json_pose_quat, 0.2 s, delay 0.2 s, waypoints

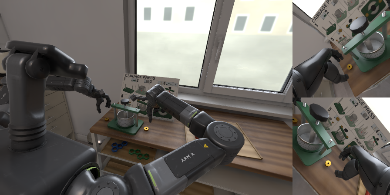R 588 -131 107, 2 -1 -100, 92 39 1, 43, tips 15 18 124, 24 75 125, 7 76 125, -10 40 66, -21 40 59. L 546 162 117, 5 5 -100, -100 6 -4, 55, tips 15 -12 125, 24 -81 125, 6 -82 126, -10 -40 66, -22 -39 59. Base. Camera -25 -341 539, 84 33 -43, 38 -93 3
{"right": {"position": [0.588, -0.131, 0.107], "rotation": [0.011, 0.550, 0.835, 0.002], "gripper": 0.043, "thumb": [0.015, 0.018, 0.124], "index": [0.024, 0.075, 0.125], "middle": [0.007, 0.076, 0.125], "ring": [-0.010, 0.040, 0.066], "little": [-0.021, 0.040, 0.059]}, "left": {"position": [0.546, 0.162, 0.117], "rotation": [0.033, -0.686, 0.727, 0.001], "gripper": 0.055, "thumb": [0.015, -0.012, 0.125], "index": [0.024, -0.081, 0.125], "middle": [0.006, -0.082, 0.126], "ring": [-0.010, -0.040, 0.066], "little": [-0.022, -0.039, 0.059]}, "base": [0.000, 0.000, 0.000]}

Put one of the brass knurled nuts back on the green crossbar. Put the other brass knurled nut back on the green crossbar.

{"right": {"position": [0.593, -0.118, 0.047], "rotation": [0.009, 0.556, 0.831, 0.000], "thumb": [0.016, 0.017, 0.124], "index": [0.023, 0.074, 0.126], "ring": [-0.010, 0.041, 0.065]}, "left": {"position": [0.574, 0.173, 0.067], "rotation": [0.011, -0.741, 0.671, -0.001], "thumb": [0.015, -0.011, 0.125]}}
